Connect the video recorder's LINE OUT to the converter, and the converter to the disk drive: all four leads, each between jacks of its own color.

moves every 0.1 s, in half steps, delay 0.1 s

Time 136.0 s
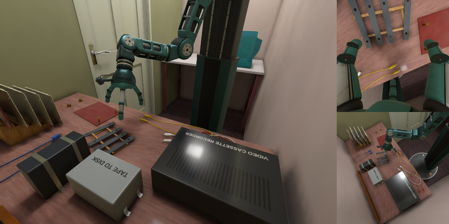C531 R452580395484599499487499599148t500416653i573542653m427542653e515530446

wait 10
R505500497500494500500t500506500i495497500m505497500
R512500495499488502500t500512500i490494500m510494500
R520500491497482503500t500511500i490494500m510494500
R527500489496476502500t500509500i492495500m508495500
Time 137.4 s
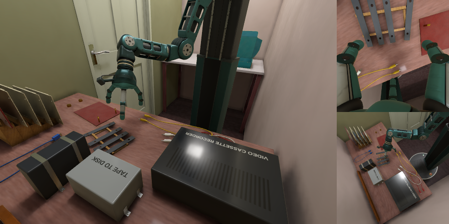C531 R454580394483599497479500598130t500427653i563537653m437537653e516530446

R534500487496470502500i497498500m503498500
R538500485495466503500t500498500i498499500m502499500
R541498482495464503500t500504501i486492501m514492501
R542498483495462503500t500500499i499499500m501499500
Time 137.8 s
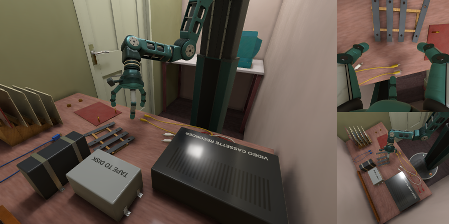C531 R462580390483598489455502589118t500430653i557533653m443533653e520531448

R545500483495464503500t500505500i495497500m505497500
R548500483495464503500t500500499i506503499m494503499
R549498481496464502500
R551498482496464502500
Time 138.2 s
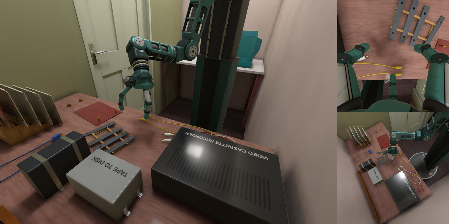C531 R473580386484597480432504573116t500433652i557533653m443533653e523532448

R554498482495464503500t500499500
R554498482495464503500
R555498480496464505500
R556500482495464506500
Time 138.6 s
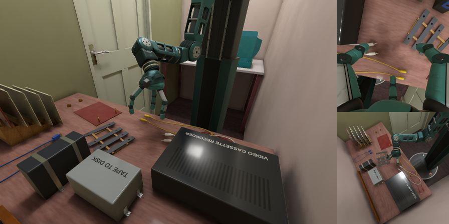C531 R485579382488596473415503552119t500432652i559534653m441534653e527533449

R556502482495462506500
R555502480495464506500
R555504480495464506500
R553506479496464507500
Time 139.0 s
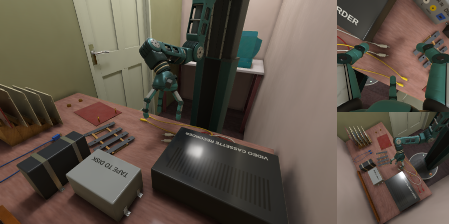C531 R497580377491594466403500526119t500432652i559534653m441534653e530533450

R550510477495464509500
R549512475495466509500
R547516474495466512500
R543516470494466513500
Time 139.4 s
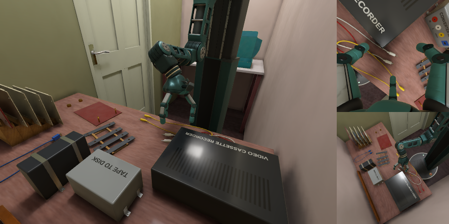C531 R508582372493592461400492499119t500432652i559534653m441534653e532534448

R539518468494466513500
R536518465494468513500
R530518467495472512500
R523514472497476510500
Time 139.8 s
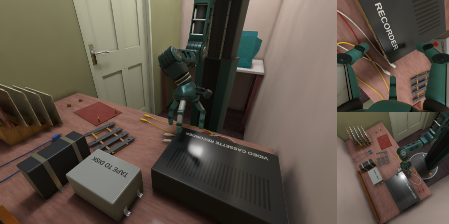C531 R516586364494590456405481476119t500432652i559534653m441534653e532533445

R518510478496482507500
R511506486496490505500
R505504494497496503500
hold
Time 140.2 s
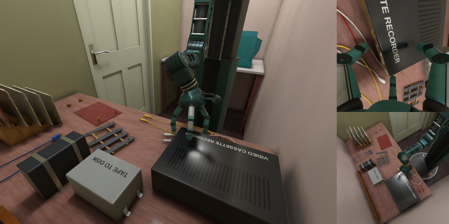C531 R519588361494588453408477468119t500432652i559534653m441534653e533533443

hold
R502502488
R506506477
R507506472
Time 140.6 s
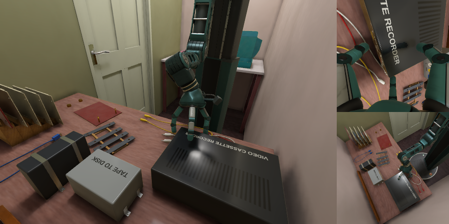C531 R520589358494588453408476468119t500432652i559534653m441534653e532532441

R505506475
R504504480
R502500481
R502498481
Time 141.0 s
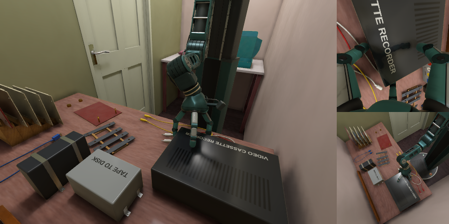C531 R521590354494588454408477468120t500431652i559534653m440534652e531531437

R503498477
R503498471
R502498466
R503496461t500502501m503498501
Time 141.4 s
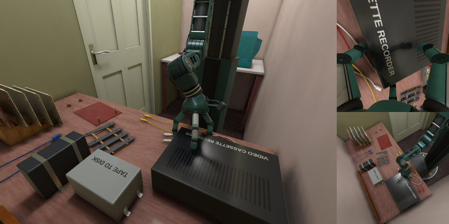C531 R521590353494589455409477466123t500430652i559534653m438536652e530530434

R504496457494504501500t500503501m504498501
R505496453t500504501m505497501
R506496445t500505501m506496501
R507496441t500506502i497498501
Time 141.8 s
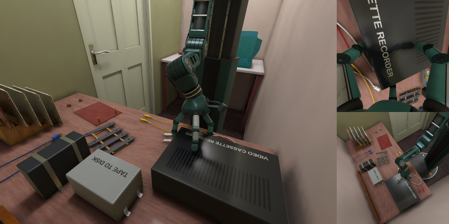C531 R521590352496591458410479463125t500428651i559534653m437537651e530529430

R508494437t500510502i492495501m511493502
R509494430t500512502i489494501m515491503
R507494428t500513502i491495500
R503508487502500501500t500512502i496498500m515491503
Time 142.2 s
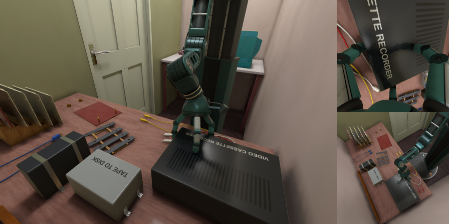C531 R522590351496591460410479461120t500427651i550529654m435538651e529527427

hold
hold
hold
R499508489
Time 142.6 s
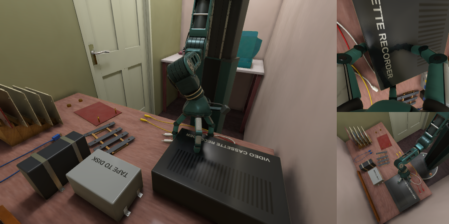C531 R522590351497592460411479459116t500431652i549528653m436537652e529528428

R499506489
R499504492
R499504494500504500500
R500502497
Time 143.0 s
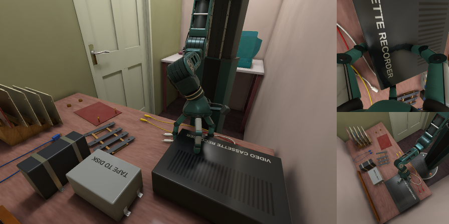C531 R522590350497592461411479460116t500431652i549529653m437536652e529528428

R498502499
R499500502t500506501i502501500m509495502
R497496510t500504501i504502500m506497501
R496490520t500503501i505503500m504498501
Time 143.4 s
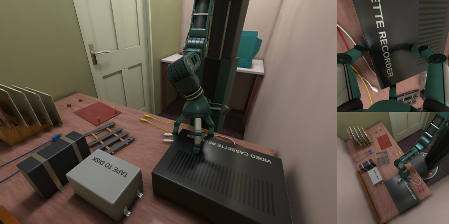C531 R522590351496592460410479461114t500432653i551529653m440535653e529528429

R494482529i505503499m501499500
R492480535m502499500
R491484529t500498499i505503499m499500499
R495490519
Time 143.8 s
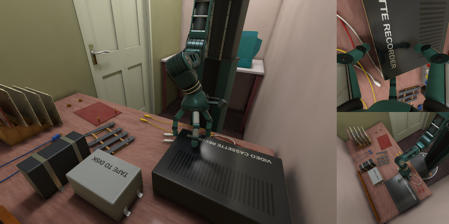C531 R520586357496592460410479461115t500434653i555532653m442533653e530530435

R498494509
hold
hold
R499502504496500499500
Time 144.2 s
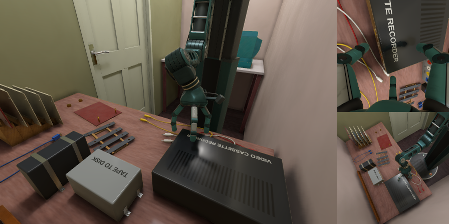C531 R520585359496592460410479461119t500432652i558534652m441534652e531531436

R498502509488500498500
R497502513482502500500
R496502515476502501500
R494506516470502499500
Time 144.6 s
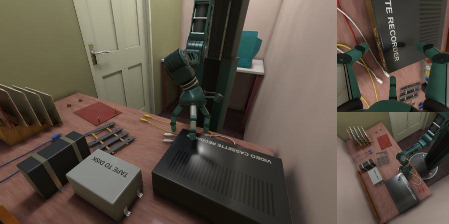C531 R519586361496586449410475465119t500432652i558534652m441534652e533533444

R494506516466502500500
R499506514464504499500
R501504511464504499500
R500506513464504499500
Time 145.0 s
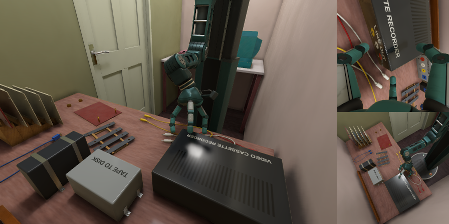C531 R519587363495570428409468475119t500432652i558534652m441534652e538535457

R500506513463506498500
R501506514463506498500
R503506513466506498500
R504506508466506498500
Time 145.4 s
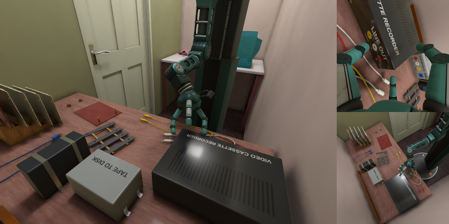C531 R519587365493548413407464488119t500432652i558534652m441534652e543535465

R505506504466508498500
R504504501471508497500
R506504499477506497500
R504504498483504499500
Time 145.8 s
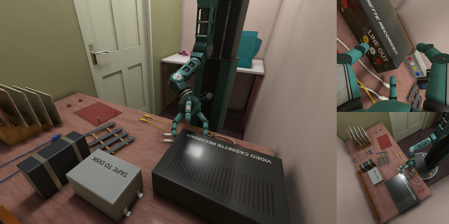C531 R519587366489530405406465500119t500432652i558534652m441534652e545534467

R501502498487504500500
hold
hold
hold
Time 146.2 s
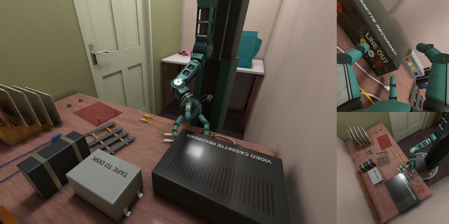C531 R519588365487522403406466505119t500432652i558534652m441534652e545534467

R505502488
R506506477
R506506474
R505504478
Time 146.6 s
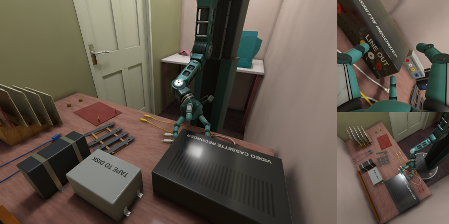C531 R521588362487522403406466505119t500432652i558534652m441534652e543535465

R503502484
R502498488
R502496488
R502496488
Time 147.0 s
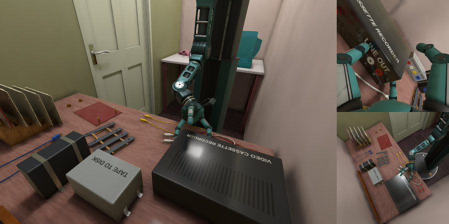C531 R521589359487523403406466505120t500432652i558534652m440534652e542535463

R500496484
R500494482m502499501
R501494477t500499501
R502494473
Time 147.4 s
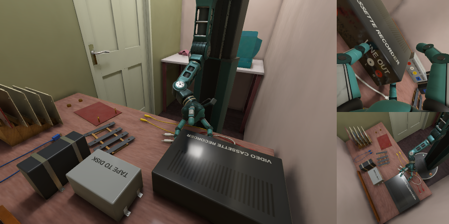C531 R522589358488524404406465503121t500433652i558534652m438536652e541535463

R500492469m504498502
R501490464t500498501m505497502
R501490462
R500488456t500497501m507496502
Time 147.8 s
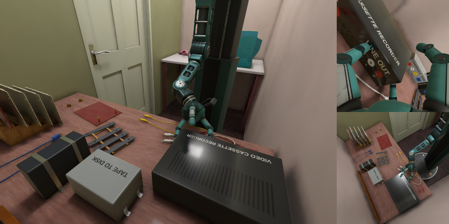C531 R522588358489526404406465502121t500433652i558534652m437536652e541535462

R500488453491504498500m508495502
R499488448t500496501m509495502
R500486446m510494502
R500484443m511494502
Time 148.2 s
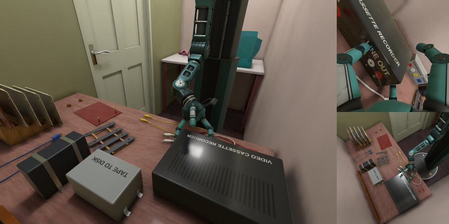C531 R522588357490527404406465500122t500433653i558534652m437537651e540535461

R500484443t500496500m512493503
R499484442m513493503
R500484443m513492503
R499482448m514492503
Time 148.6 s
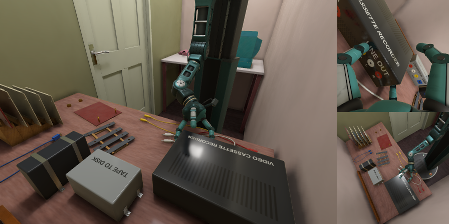C531 R523588355490528404406465500123t500432652i558534652m437537651e539535459

R496480461t500497501m515491504
R495478475m516491504
R492476491
R489474507t500500501m514492502
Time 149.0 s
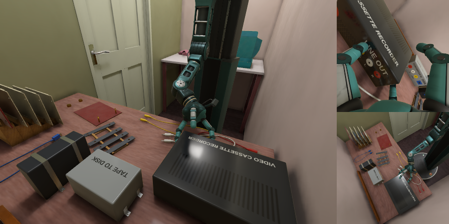C531 R522587354489526404406465501122t500427652i558534652m442534653e540535461

R491476514t500503501
R494486516t500506501
R497494513t500506501m506497500
Rt500504500m502499499
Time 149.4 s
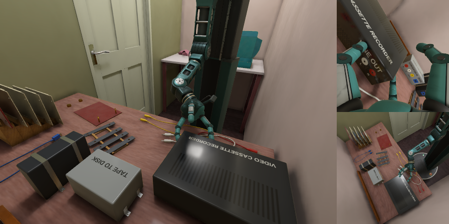C531 R520584357488523403406465504114t500430653i558534652m450529654e542535463

R499500502m498501499
Rm493504499
Rm491505499
R502500501m492504499
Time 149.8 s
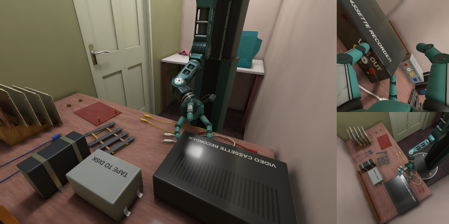C531 R520584357488522403406466504115t500432653i558534652m446531653e542535464

hold
hold
R497496503503504497500t500505500i497498500m502499500
R496494507506506492500t500511500i492496500m507496500
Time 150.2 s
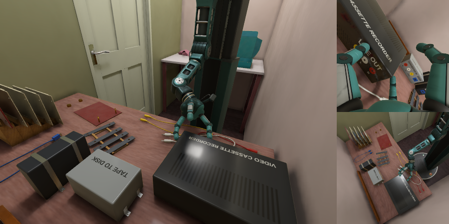C531 R520584358487522403406466505118t500433653i558534652m442534653e543535464

R495490512510510488500t500513500i489494500m510494500
R491486514514516483500t500508500i489494500m510494500
R489482514517520480500t500504500i489494500m510494500
R486484514518520478500t500503500i489494499m510494500
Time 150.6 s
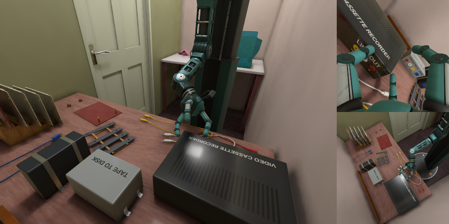C531 R518582360481533407404476511093t500445653i547527652m452528653e545534469

R481486513519522477500t500504500i490494495m510494497
R479488513519524477500t500506500i490494490m510494492
R476490514518524478500t500510497i489494486m510494487
R473492514519526480500t500512492i490494489m510494487
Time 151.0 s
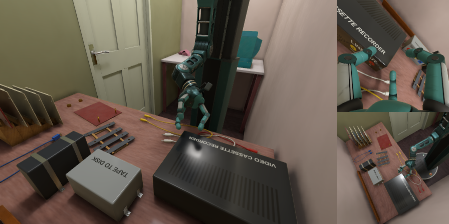C531 R514579364473549417404490525068t500451653i533519645m466520647e546534471

R473494514519526480500t500512489i491495494m509495492
R470496514519526480500t500512487i491495498m509495496
R467500515521526481500t500511491i495497500m509495499
R466502516521526481500i496497500m505497500
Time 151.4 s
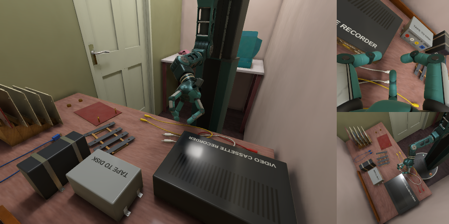C531 R506578368467567434411500545036t500469638i521512637m479512637e546534469

R466506516521526481500t500505499i496498500m504497500
R466508516521528484500t500504500m503498500
R468512517523528485500t500504500
R469518516523526485500t500505500
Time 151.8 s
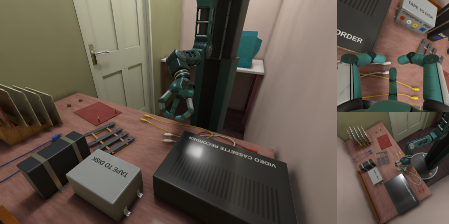C531 R499581372465581453422502562026t500475637i517510637m483510637e543535464

R473524514524526486500t500502499i499499499m501499499
R477528509526526488500t500504498i495497497m505497497
R485534506527524486500t500501500i499500500m501500500
R492538504526524488500t500503499i497498498m503498498
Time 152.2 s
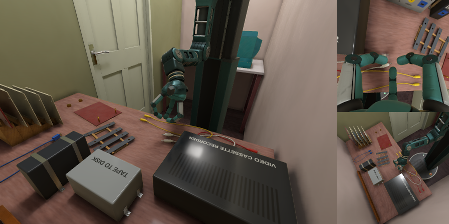C531 R494587375467591477435496576019t500480635i514508635m486508635e538535457

R502542501527524489500t500501501i502501501m498501501
R508544496527522489500t500501501i502501501m498501501
R511540493523518491500
R512534495519516492500
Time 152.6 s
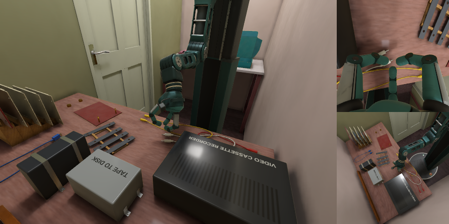C531 R495597375473596500448485584020t500481636i516509636m484509636e533534448

R511524496515512494500
R507514498508508496500
R504508498504504498500
hold
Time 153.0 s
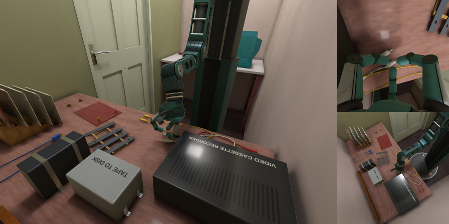C531 R497601375476596510453479586021t500481636i516509636m484509636e531533443

hold
hold
hold
R495510496501502498500
R492520491501504498500
